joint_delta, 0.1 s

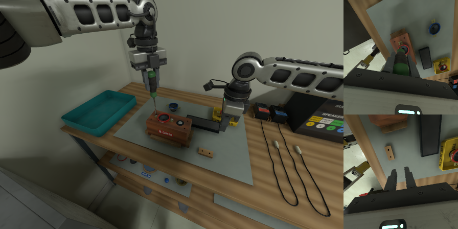R joints 97 47 -93 107 96 -91 -9, 424 -186 993, -1 0 -100, 93 -36 -1, 22. L joints 115 14 -106 64 -64 92 81, 528 78 1099, 0 -1 -100, 57 -82 1, 29. Torso joints 412. Base. Head 0 40. Camera 124 1 1295, 77 1 -64, 1 -100 0

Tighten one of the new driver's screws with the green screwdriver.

R500499500498501499499500 L475500534493472519201471 B500500500
